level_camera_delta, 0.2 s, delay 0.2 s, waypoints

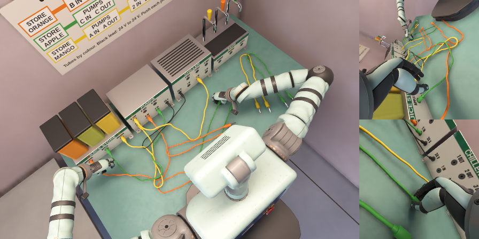R 87 1091 545, 3 100 9, -90 -1 43, 10, tips 13 28 104, 17 50 105, 3 51 105. L -401 956 196, -7 99 10, -77 1 -64, 20, tips 12 -23 105, 18 -55 105, 3 -56 105. Base. Camera 1104, -10 92 39, 99 10 0

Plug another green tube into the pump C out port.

R500485500500499500490t502517494i500490496m500495498 L499501500500500500501t500500500i500500500m500500500 B500501500
